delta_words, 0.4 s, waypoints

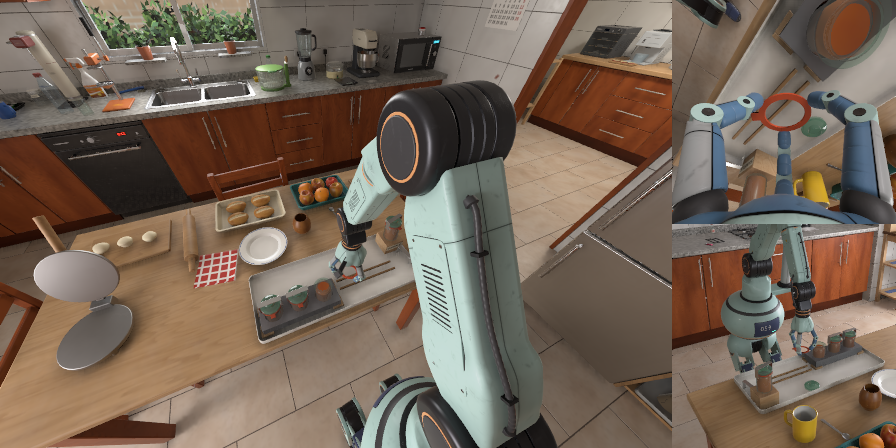R 46 655 406, 0 100 1, -56 -1 83, 57, tips 0 -35 147, 33 19 147, -31 18 147. Base. Camera 763, 0 72 69, 100 0 0

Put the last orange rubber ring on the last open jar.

R left 52 up 23 near 27 cw 27 tipleft 1 close 2t500501499i500499500m501500500 B500500500
